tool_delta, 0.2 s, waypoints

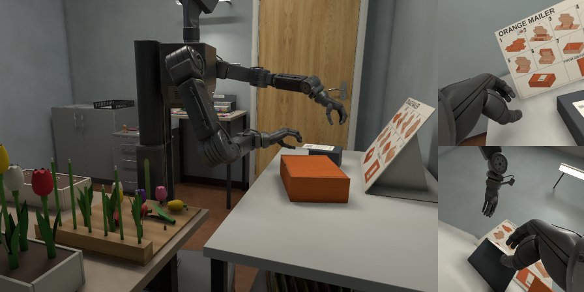R 303 277 1230, 84 54 5, 54 -84 3, 21, tips 13 22 104, 17 55 105, 3 56 105, -10 57 102, -23 59 92. L 498 210 1340, 2 94 -35, -98 9 19, 26, tips 13 -20 105, 18 -58 105, 4 -58 105, -10 -59 102, -24 -60 92. Base. Camera 413, 0 23 97, 100 0 0

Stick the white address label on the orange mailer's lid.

R500499511497499500502t500499501i500502500m500501500l500500500 L500501499500500500501t500500499r500500500l500500500 B500500500
